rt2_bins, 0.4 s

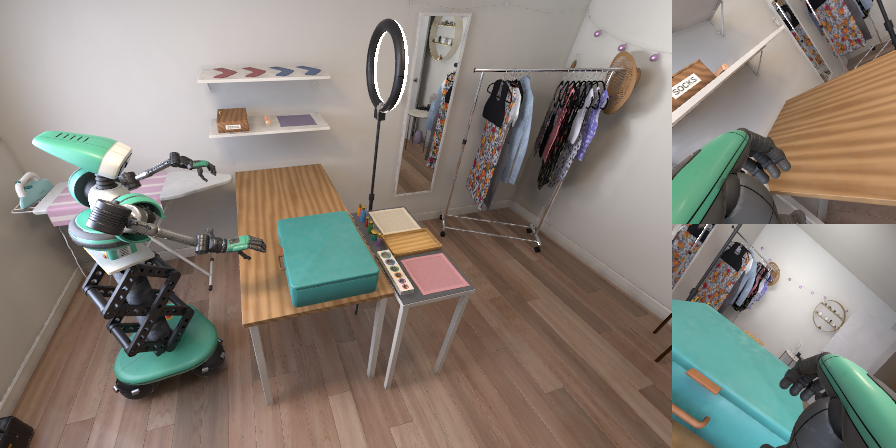R 324 -551 1009, 46 -27 -84, 72 -43 54, 63, tips 15 8 124, 21 86 126, 4 86 125, -12 86 122, -27 88 109. L 570 147 1046, 31 -2 -95, -95 3 -31, 44, tips 15 -17 124, 21 -76 125, 4 -77 125, -13 -77 121, -27 -79 109. Base. Camera -277 -1449 1895, 65 50 -58, 62 -78 2

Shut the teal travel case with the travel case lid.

0 128 128 126 128 128 128 87 128 128 128 128 128 128 128 128 128 128 128 128 128 128 128 128 128 128 128 128 128 137 128 128 128 128 128 128 128 128 128 128 128 128 128 128 128 128 128 128
